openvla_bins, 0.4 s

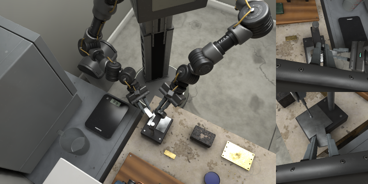R 43 91 1191, 46 82 34, -81 54 -21, 24. L 104 76 1027, -47 71 53, -62 -69 37, 8. Camera 1180, -5 -44 -90

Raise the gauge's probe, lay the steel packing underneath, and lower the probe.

138 122 132 128 128 128 30 128 125 123 128 128 128 0
